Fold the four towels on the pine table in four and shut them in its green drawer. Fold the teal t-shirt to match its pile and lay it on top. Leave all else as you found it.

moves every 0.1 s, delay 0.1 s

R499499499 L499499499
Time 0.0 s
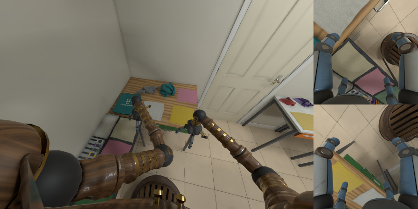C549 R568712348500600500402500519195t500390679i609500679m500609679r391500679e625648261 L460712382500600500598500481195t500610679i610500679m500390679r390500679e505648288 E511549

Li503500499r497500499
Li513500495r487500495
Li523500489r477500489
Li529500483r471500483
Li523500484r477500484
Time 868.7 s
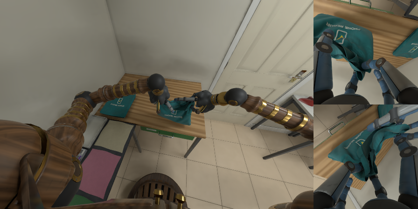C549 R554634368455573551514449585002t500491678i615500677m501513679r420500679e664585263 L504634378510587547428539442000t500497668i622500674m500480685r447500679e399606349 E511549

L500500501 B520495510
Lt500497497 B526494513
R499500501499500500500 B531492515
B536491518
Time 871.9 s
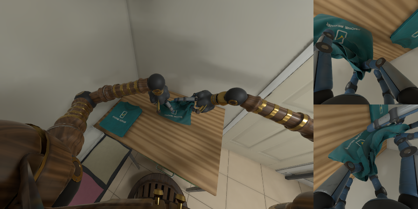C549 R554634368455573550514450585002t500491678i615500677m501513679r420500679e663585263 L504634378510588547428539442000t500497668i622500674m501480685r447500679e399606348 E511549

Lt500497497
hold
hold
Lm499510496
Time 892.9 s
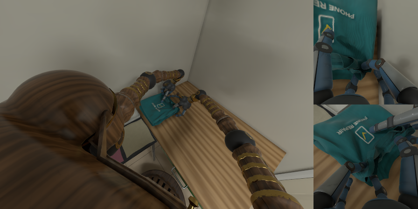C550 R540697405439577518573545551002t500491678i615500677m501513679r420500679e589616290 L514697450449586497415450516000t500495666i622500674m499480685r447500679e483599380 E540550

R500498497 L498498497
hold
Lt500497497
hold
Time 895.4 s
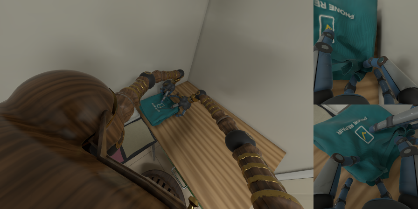C550 R540697405439577518573545551059t500463679i615500677m500542678r420500679e590616290 L514696450449586497415450516009t500504669i622500674m500475685r447500679e482599380 E540550

Lt500508502m500495500
Lt500508502m500495500
Lt500508502m500495500
Lt500508502m500495500
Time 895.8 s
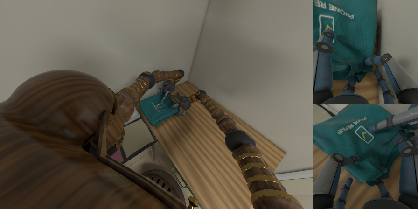C550 R540697405439577518573545551062t500463679i615500677m500544679r420500679e590616290 L514696450449586497415450516025t500514671i622500674m500470685r447500679e482599380 E540550

Lt500508501m500495500
Lt500511504m500495500
Lt500515506m500495500
Lt500515506m501495500
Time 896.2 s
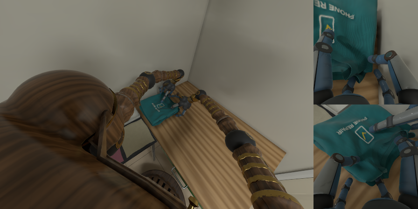C550 R540697405439577518573545551062t500463679i615500677m500544679r420500679e590616290 L514696450449586497415450516042t500527676i622500674m500466684r447500679e482599380 E540550

Lt500510503
Lm501495500
Lm500495499
hold
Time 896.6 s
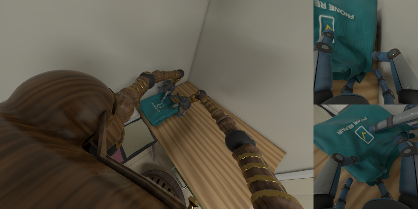C550 R540697405439577518573545551062t500463679i615500677m500544679r420500679e590616290 L514696450449586497415450516054t500537679i622500674m501463683r447500679e482599380 E540550

Lm499495499
Lm499495499
Lm498495499
hold
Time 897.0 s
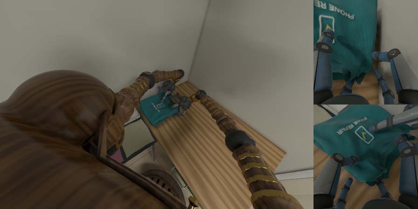C550 R540697405439577518573545551062t500463679i615500677m500544679r420500679e590616290 L514696450449586497415450516058t500537679i622500674m500459681r447500679e482599380 E540550

Lm499495499
Lm500495499
Lm501495499
Lm502495499
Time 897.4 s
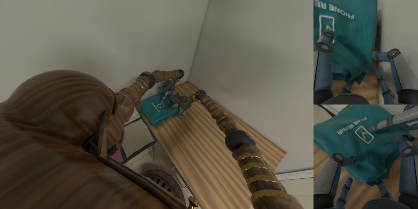C550 R540697405439577518573545551062t500463679i615500677m500544679r420500679e590616290 L514696450449586497415450516061t500537679i622500674m499456679r447500679e482599380 E540550

Lm503495499
Lm503496499
Lm502498500
Lm500500501
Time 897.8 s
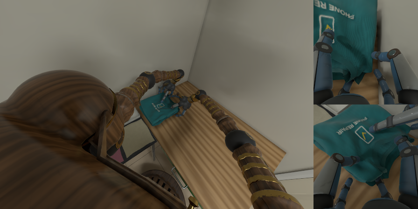C550 R540697405439577518573545551062t500463679i615500677m500544679r420500679e590616290 L514696450449586497415450516065t500537679i622500674m502453678r447500679e482599380 E540550

Lm498503501
R501498498 L500498498m496505501
R503498499 L502498499m494505501
R506498501501500499500 L505498501501500499500m498502500
R508498503502500498500 L508498502502500498500m501499500
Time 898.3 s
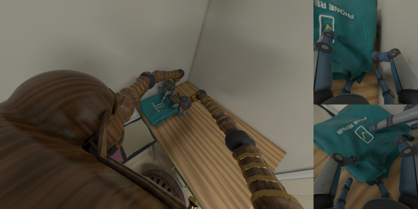C550 R541697405440577519573545551062t500463679i615500677m500544679r420500679e589616290 L515696451449586497415450516060t500537679i622500674m497457679r447500679e483599380 E540550

R510499504502500497500 L508498504503500497500m503498500
R511499504502500497500 L509498504503500497500m502498500
R511498504502500497500 L509497504502500497500
R512497505503500496500 L510496503502500497500
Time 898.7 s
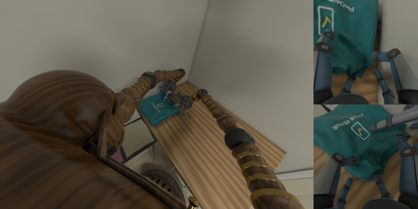C550 R545697408442579521575541553062t500463679i615500677m500544679r420500679e588614292 L519696453453588500413453514062t500537679i622500674m500456679r447500679e486599379 E540550

R512495505503500495500 L511495504503500496500
R513494504504500495500e501491504 L511494504504500495500
R513492503504500494500 L510492504505500494500
R513489501504501494500 L511489502505501494500
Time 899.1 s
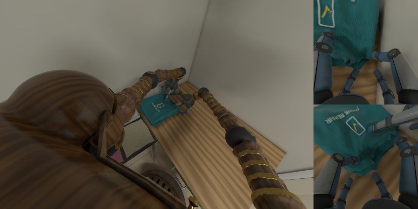C550 R551696411448582524577532555062t500463679i615500677m500544679r420500679e591611292 L524695456458591504410458512062t500537679i622500674m500455679r447500679e484598380 E540550

R513485499505501494500 L511486500504501494500
R514482496505500494500 L511482497504500493500e485491506
R515478493505500494500 L510479494505500493500e480489507
R514474490505500493500 L510475493505500493500
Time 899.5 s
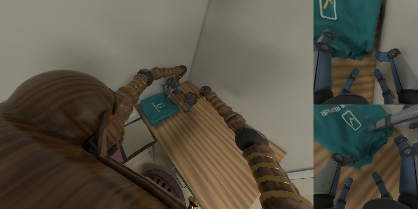C550 R557689411456585530580521556062t500463679i615500677m500544679r420500679e603610286 L529689457467594511406466510062t500537679i622500674m500455679r447500679e473593383 E540550

R514473487505500493500 L510474491504500493500
R514473485504499494500e526490487 L509473489504500493500
R515473482504499494500 L508473486504499493500
R516473476504497494500 L507473483503498493500
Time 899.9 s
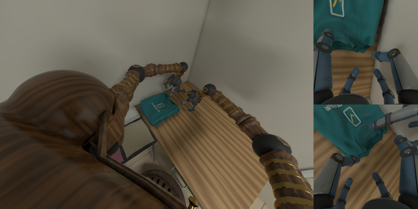C550 R564678407466586537582508557062t500463679i615500677m500544679r420500679e617606278 L534678454477596518403475508062t500537679i622500674m500455679r447500679e461589385 E540550

R516474471504496494500 L507474480501498494500
R517473468504495494500e529491476 L507474478501498494500e486492501
R517474466503495495500e528489475 L506474476501498494500
R517475465503495495500e527490474 L506474476501497494500
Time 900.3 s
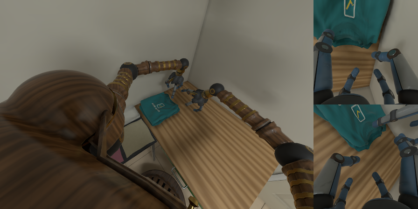C550 R571667394472587541578496562062t500463679i615500677m500544679r420500679e631603266 L537667445486597521401484504062t500537679i622500674m500455679r447500679e451586386 E540550

R517475465503495494500e525491473 L506475476500497494500
R517475465503495494500e523490473 L505475476500498495500
R516476467503496495500e521489474 L505476478501498495500
R513481474503497496500 L505480482501498496500
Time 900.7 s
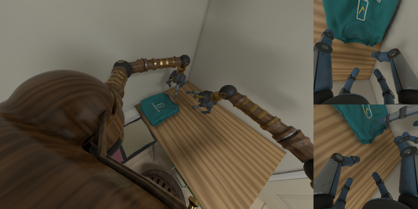C550 R579656380477586545573485566062t500463679i615500677m500544679r420500679e643598253 L540656435493597522400493500062t500537679i622500674m500455679r447500679e444584386 E540550

R508487482501497497500 L503486487500499497500
R504493491
L500499498
hold
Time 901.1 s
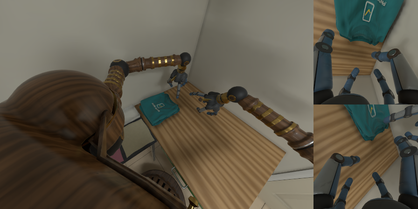C550 R582651374479586546571481568062t500463679i615500677m500544679r420500679e645597249 L541651432497597523400497498062t500537679i622500674m500455679r447500679e443583386 E540550

R500499499500500500500
R500499498 L500498498
Rt500496500i516500492m500497500r488500501 Lt500505500i512500492m500503500r486500503
R498500494501498499500t500490500i531500481m500503500r436500481 L496498495t500510500i523500484m500497500r411500482
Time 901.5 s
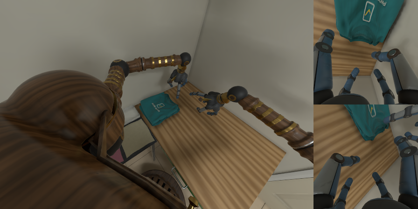C550 R582651374479586546571481568062t500463679i615500677m500544679r420500679e645597249 L541651431497597523400497498062t500537679i623500674m500456679r447500679e443583386 E540550

R495500489501495497500t500485500i524500485m500509500r444500485 L491498491500499500500t500515500m500491500r410500479
R491501482501491495500t500483500i516500488m500515500r456500480 L485497486499499499500t500517500i513500489m500485500
R487501476501487493500t500482500m500518500r483500488e505493495 L480497481499499498500t500517500m500483500r481500488e479503495
R486502473501485491500t500482500m500518500e505490495 L477497479t500517500i502500498m500482500r493500494e476502495
